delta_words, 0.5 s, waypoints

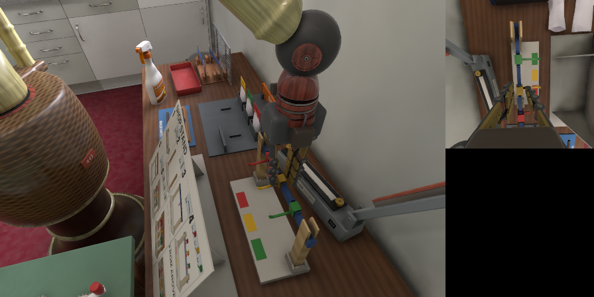R 105 417 324, 0 100 -1, -98 0 -22, 27. Base. Camera 1253, -4 71 70, 100 5 0

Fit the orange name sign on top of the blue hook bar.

R right 10 up 65 away 57 tipaway 0 close 3 B500500500
